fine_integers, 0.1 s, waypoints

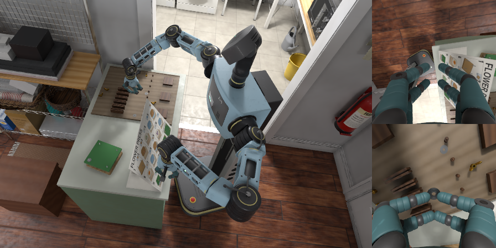R 455 -456 928, 0 0 -100, -70 71 0, 10, tips 19 -13 109, 19 13 109, -19 6 108, -19 -6 108. L 386 214 1152, -1 0 -100, 87 -50 -1, 15, tips 18 15 131, 19 -16 131, -19 -15 131, -19 16 131. Base. Camera 510 612 2142, -22 -52 -83, -96 26 9
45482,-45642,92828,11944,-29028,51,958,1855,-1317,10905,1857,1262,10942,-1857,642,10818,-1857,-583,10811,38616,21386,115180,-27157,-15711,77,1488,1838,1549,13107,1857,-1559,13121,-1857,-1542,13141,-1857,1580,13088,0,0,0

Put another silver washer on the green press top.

51186,-35519,93193,23434,-20932,20,0,1854,-963,10691,1857,690,10598,-1857,386,10626,-1857,-296,10605,38611,21423,115174,-27230,-15738,66,1497,1838,1587,13108,1857,-1558,13126,-1857,-1521,13124,-1857,1586,13083,-2,17,-2
